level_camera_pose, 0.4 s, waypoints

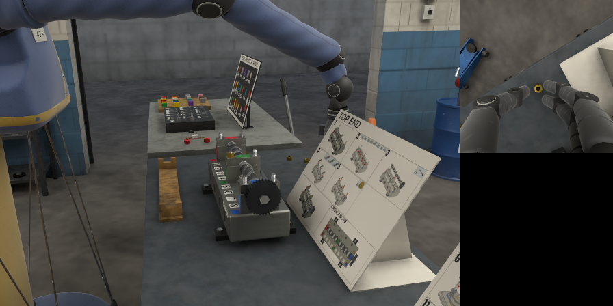R 312 468 1186, 1 100 1, -42 1 -91, 24, tips 0 -24 177, 15 22 178, -15 22 178. Base. Camera 513, -1 31 95, 100 2 0
R578617547501600501458501409024t500500500i500500500m500500500 B500500500

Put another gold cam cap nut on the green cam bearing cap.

R577619547500600500476500403024
